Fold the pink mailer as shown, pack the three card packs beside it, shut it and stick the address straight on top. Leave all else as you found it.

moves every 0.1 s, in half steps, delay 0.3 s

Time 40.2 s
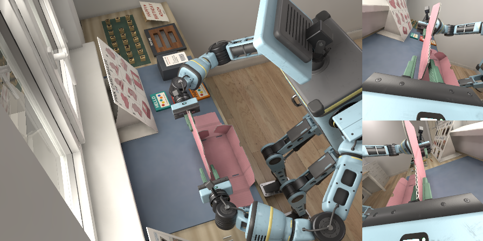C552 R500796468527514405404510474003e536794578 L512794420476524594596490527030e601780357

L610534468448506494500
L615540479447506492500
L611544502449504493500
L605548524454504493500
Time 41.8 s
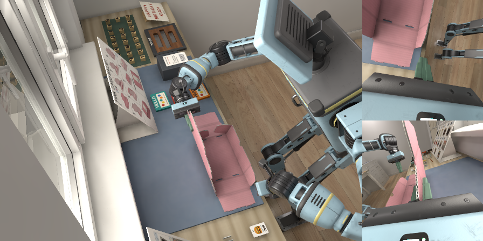C552 R500796468528514405404509473003e536794578 L564815415488588545596500526000e634761343

L450536510
L449522497
L455518495
L458516502
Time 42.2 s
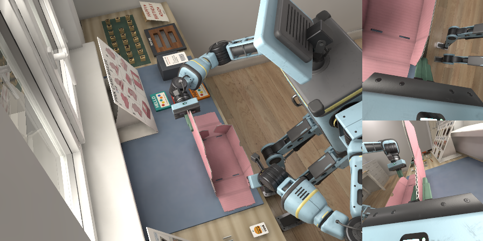C552 R500796468528514405404509473003e536794578 L559825426488588545596500526000e621768346

L454516508
L459516517
R500506500500500500500 L467504525
L474498532
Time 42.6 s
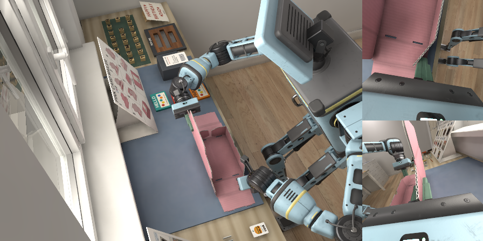C552 R500796468528514405404509473003e536794578 L549826425488588546596500526000e615770348

L480498536e464500517
L490500539
L500500543
L509500542
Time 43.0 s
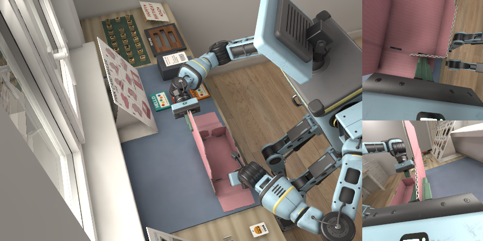C552 R500796468528514405404508473003e536794578 L543827431488588545597500526000e606772352

L513498536
L517500530
L516500524
L510500513
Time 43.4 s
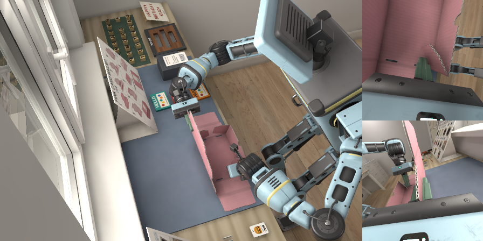C552 R500796468528514405404509473003e536793578 L543827440487588545596500526000e600773356

L498500501
L469500478
L440502455
L435502436
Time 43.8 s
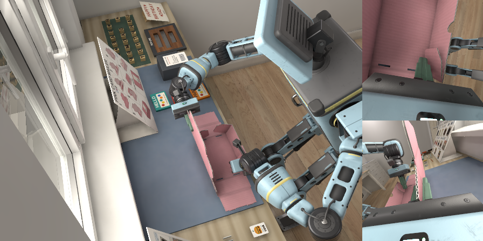C552 R500796468528514405404509473003e536793578 L546827444487588545596500526000e598774357

L446500427
L464500418503498501500
L479502411504500500500
L490500409507500501500e542490476
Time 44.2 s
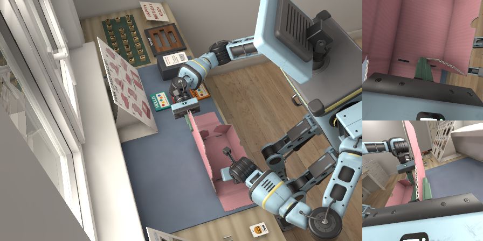C552 R500796468528514405404509473003e536793578 L534827433488588545596500526000e598773357

L495500414510500504500e543492478
L474500426513500505500e522502491
L450502447515500505500e488508507
L432502483514500503500
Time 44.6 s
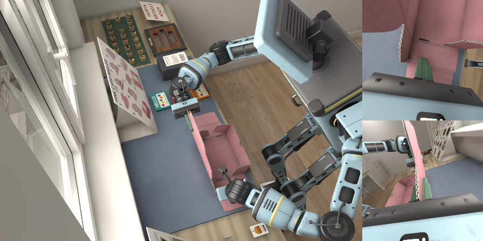C552 R500796468528514405404509473003e536794578 L530827414487586549596500527000e605772353

L431500516510500502500
L465500547505500502500
L507500560
L532502547
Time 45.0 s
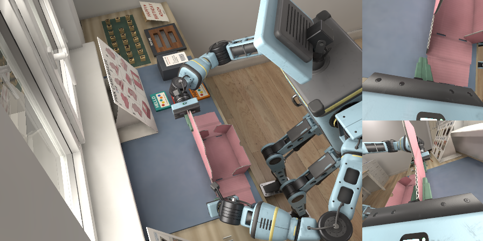C552 R500796468528514405404509473003e536794578 L519827406484580558596500526000e604773354

R504506498 L539500531
L536504530500494500500
L534506536499488498500
L526504532497474497500
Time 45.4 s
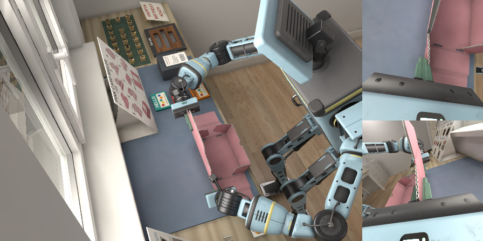C552 R500796469528514405404509473003e536794578 L521827415483579559596500527000e601775355

L517502530494460496500
L509500533492454497500
L503498533494454496500
L499500533493454494500
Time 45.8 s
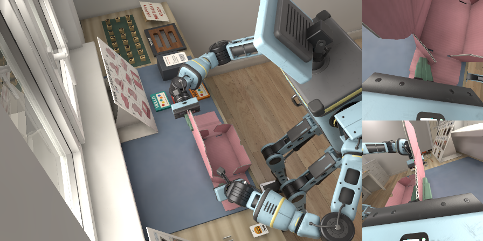C552 R500796468528514405404509473003e536794578 L527827422476580555591500541000e606774353

L491500530492454492500e465506519
L484500528494454492500e458508524
L480500525495454493500e454512530
L478500524495454493500
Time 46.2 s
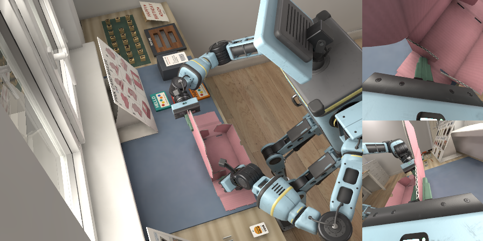C552 R500796468528514405404509473003e536794578 L527827429462584539572500569000e605774353

L475500519496456491500
L471500514497458493500
L472500511498464494500
L482500508499478498500
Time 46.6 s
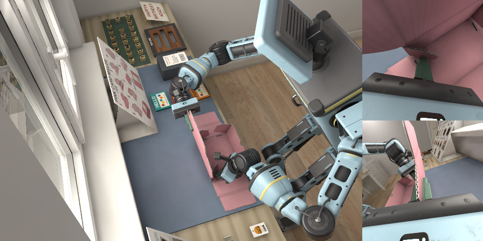C552 R500796468528514405404509473003e536794578 L523827435456587522545500589000e595776360

hold
L499502498500500500500
hold
L506498500
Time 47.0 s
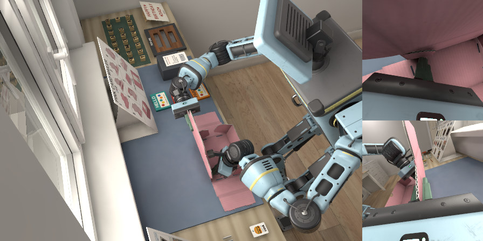C552 R500796468528514405404509473003e536794578 L519827437456589511525500597000e587779367

L542482513505498496500
L577458524512494493500e518488480
L571424514529488481500
L547402489545482473500
L532424448548480469500
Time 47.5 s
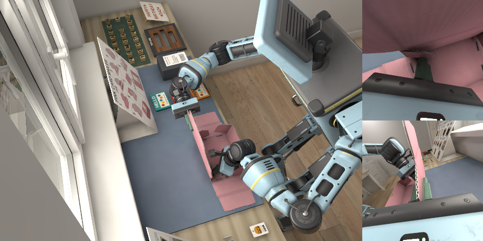C552 R500796468528514405404509473003e536794578 L522825438457589512524498597000e588779366

L528458411546480470500
L526482390545480473500
L523492382542482476500
L519510384535486479500
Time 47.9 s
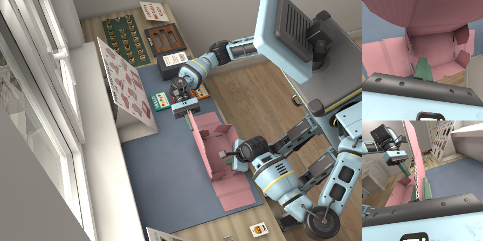C552 R500796468528514405404509473003e536794578 L534809435469589532510469595000e598773356

L519530388527488482500
L518546393522490486500e552492489
L515550401517492489500
L510534440508496494500
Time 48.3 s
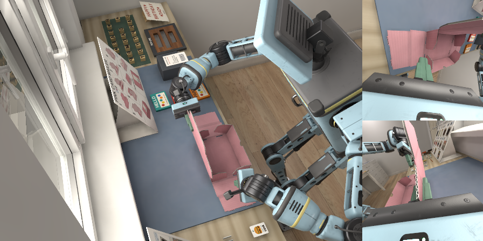C552 R500796468528514405404509473003e536794578 L540807410479581555490442581000e621770347

hold
hold
hold
hold
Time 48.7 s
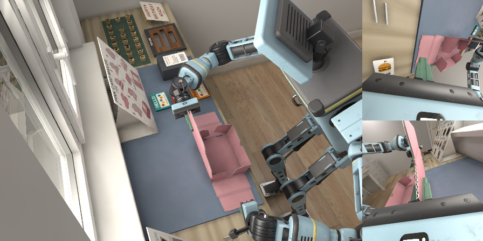C552 R500796468528514405404509473003e536794578 L543816391482574565480433571000e629770345

hold
R500484500 L494528502507498501500
R500462500 L492554506515496505500
R497446499 L494556511519496505500
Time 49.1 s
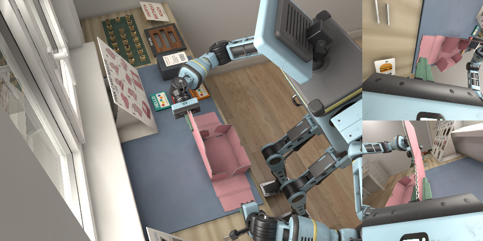C552 R500796468528514405404509473003e536794578 L543816391482574564481433572000e629770345

R500452500 L494538518517498504500
R500470500 L490520532510500502500
R500490500 L487506542
R500508500e499496503 L490490534503500501500
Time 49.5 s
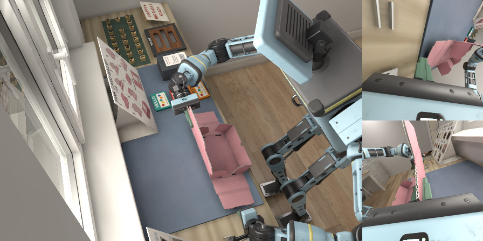C552 R500788468528514405404509473003e535791579 L541826392479566572481425563000e629775347

R500518500e501500502 L493476520508500503514
R500530500e506512500 L493468520512500504500
R502540499 L493466529517500504536
R502546499 L488472540520500507500
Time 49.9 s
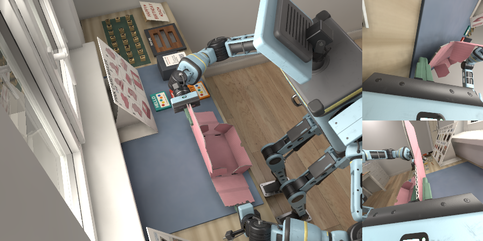C552 R500786468528514405404509473003e534789579 L539826400478563575482422560000e627778348

R502542499 L486482545520500507526
R501526497 L487492547519500505500
L485492547518500506505
L483484559522500512500
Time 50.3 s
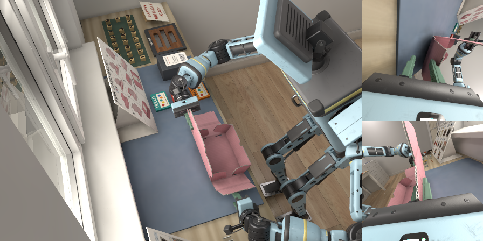C552 R500795468528514405404509473003e536792579 L537819406476552582485415550042e627779348

L480472571525500520500
L484474567500500515500
L488480555469498509504
L490486545454496508500
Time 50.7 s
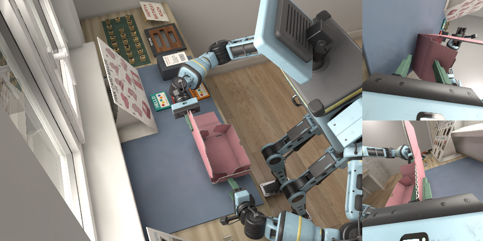C552 R500796468528514405404508473003e536793578 L534816418473536589492407535055e624785351

L493494540452494509500
L494500533454492510500
L495504526455490512497
L498508516453488513500
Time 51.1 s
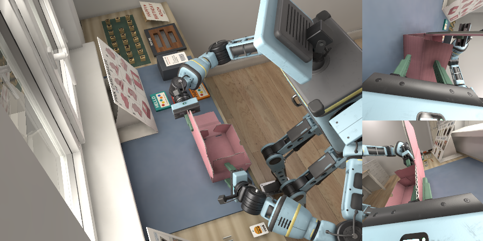C552 R500796468529514405404508472003e536793578 L531812430468552579499416555058e619782351

L499512507451484512493
L498516501447480509500e447494520
R500512500500504500540 L497516497447478507500e436498529
R500512500500504500540 L497514497467486503500
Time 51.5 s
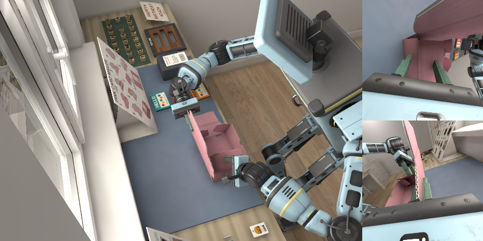C552 R500796468529514405404508472003e536793578 L531812434456572554500440580051e612776351

R497504499499502498539 L496514495486494497500
hold
hold
hold
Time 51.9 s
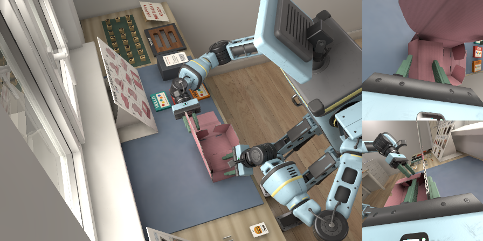C552 R501797468528514405404508473032e536794578 L530813435446580527493464593051e602775355

R496498506500502500540
R485494541500500500540
R469490578500500500538
R464488595
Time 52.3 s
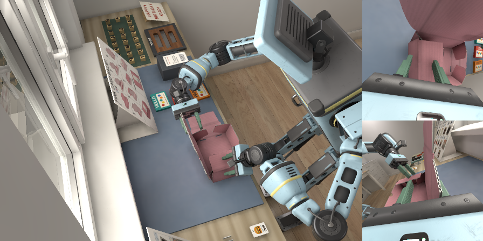C552 R500797468528514405404509473057e536794578 L530813435447581527492464593051e601775355

R474490593501500502500
R518502575504498505500
R564514551506496510500
R589522532510496513500
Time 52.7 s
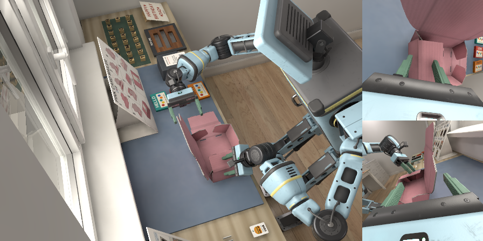C552 R495795485527514405404509474102e539791585 L530813435447581526492464593051e601775355

R591526516510498513500e545476562
R572530475506498508500e520494522
R548532439502498504500
R524520449
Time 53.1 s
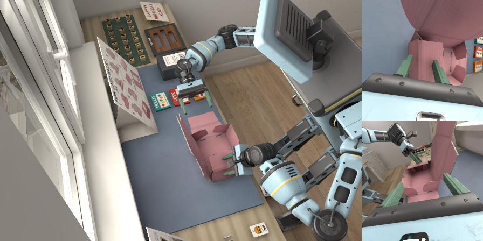C552 R508798495527522406404502472102e547787599 L530813435447581526492464593051e601775355

R506506482
hold
hold
hold
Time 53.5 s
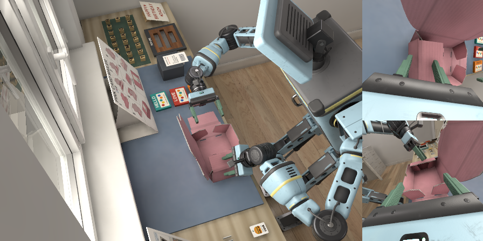C552 R518803487527524407404500472102e549789600 L530813435447581527492464593051e601775355

hold
R497502499
hold
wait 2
R501516482500498500500
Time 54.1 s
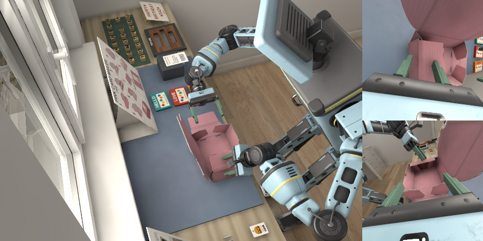C552 R517803487527524407404500472102e549789600 L530813435447581526492464593051e601775355

R505530465
R507532458500498500500
R508528462
R507528475
R502526490502500499494
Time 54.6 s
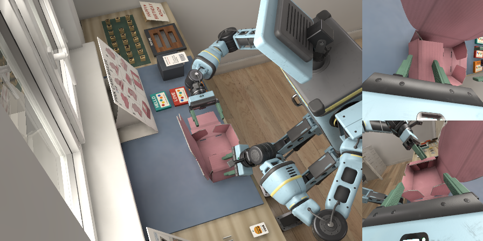C552 R518806483528524407404500471102e548792597 L530813435447581526492464593051e601775355

R501520497
R501520497502500499477
R500522496
R502522495502500499479
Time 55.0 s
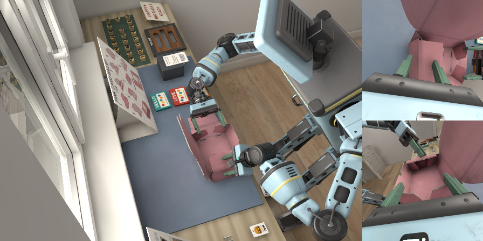C552 R519811478529524407405500470101e547795592 L530813435447581526492464593051e601775355

R501524497
R501520497 L497508499496498500497
R501518497 L492516501481488501500
L486526504464478502495
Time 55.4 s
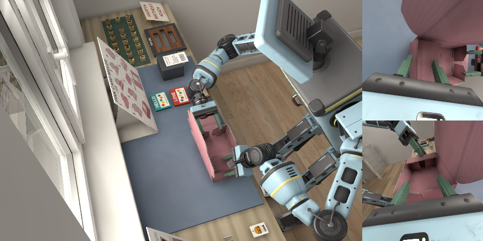C552 R519814477529524407405499470063e547797591 L530814434447581525492465593051e601775355

L478530500455472506500
L474530494454472508495
L474526489462476507500e441510557
L478522489472482505500e456496540
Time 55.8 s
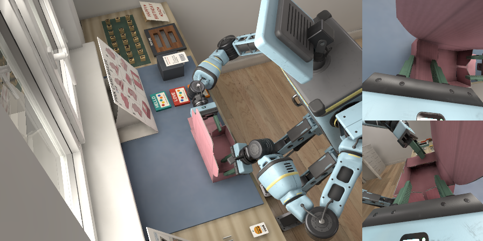C552 R520814476529523407405499470060e547797590 L529817435445583510484478596043e594777361

L488516486484490502500e476486516
L496510484494496500490e493484499
L501504482500500500490e508488484
L502502484504502500490e517494478
